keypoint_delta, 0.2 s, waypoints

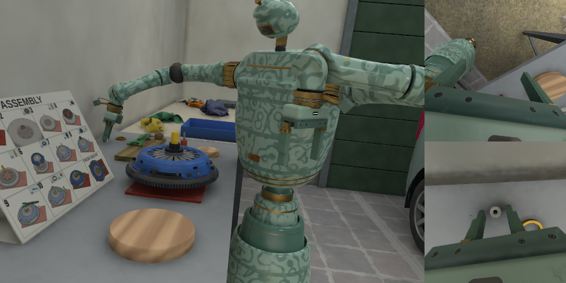R -442 364 1467, -24 97 -3, -9 1 100, 40. L 220 195 751, 0 100 -1, -79 -1 -62, 110. Base. Camera 386, 2 23 97, 100 -9 0

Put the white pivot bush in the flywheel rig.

R500506501501501499500501499 L501500500499499501500500500 B500500500
